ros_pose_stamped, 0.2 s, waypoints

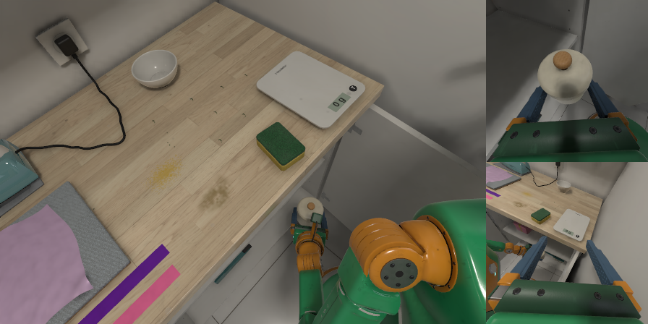R 318 -20 1120, 41 76 -50, 90 -41 11, 80. L 281 207 607, 76 -16 -63, -19 -98 1, 69. Camera -5 335 1434, 50 7 -86, -1 -100 -9
right_pose: {position: {x: 0.3176, y: -0.0195, z: 1.1199}, orientation: {x: -0.712, y: -0.492, z: -0.446, w: 0.228}}
right_gripper: {position: 0.0800}
left_pose: {position: {x: 0.2813, y: 0.2072, z: 0.6073}, orientation: {x: 0.898, y: -0.087, z: 0.429, w: 0.045}}
left_gripper: {position: 0.0693}

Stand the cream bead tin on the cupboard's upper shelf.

right_pose: {position: {x: 0.3175, y: -0.0194, z: 1.1196}, orientation: {x: -0.712, y: -0.492, z: -0.446, w: 0.227}}
left_pose: {position: {x: 0.3372, y: 0.3026, z: 0.6093}, orientation: {x: 0.903, y: 0.018, z: 0.428, w: -0.008}}
left_gripper: {position: 0.0673}
